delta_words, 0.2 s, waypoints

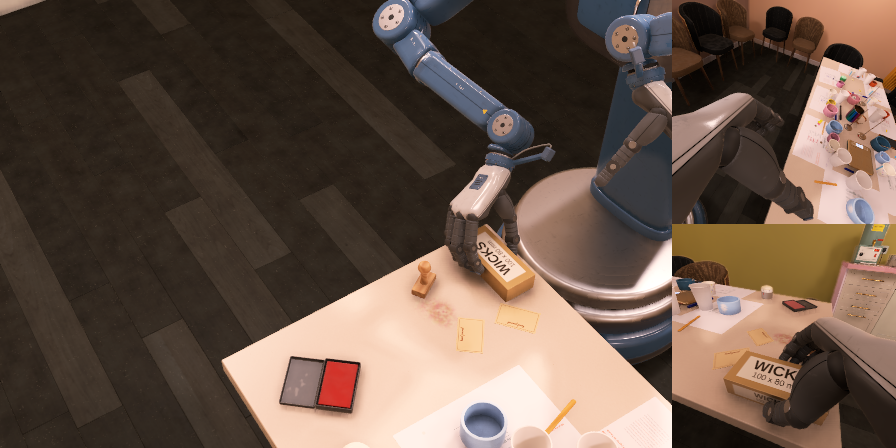R 265 1475 1250, 18 84 -51, -84 -15 -53, 74, tips 22 14 176, 30 111 178, 5 109 178, -18 108 173, -39 112 155. L 491 1139 1100, -39 72 -57, -90 -19 38, 136, tips 21 15 175, 30 -148 177, 6 -149 178, -18 -150 173, -40 -147 146. Camera 1508, -4 73 68, 100 5 0

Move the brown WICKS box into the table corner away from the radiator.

R left 1 up 11 away 1 tipaway 0 open 23t500490500i500514500m500516500r500517500l500515500 L right 0 tipaway 0
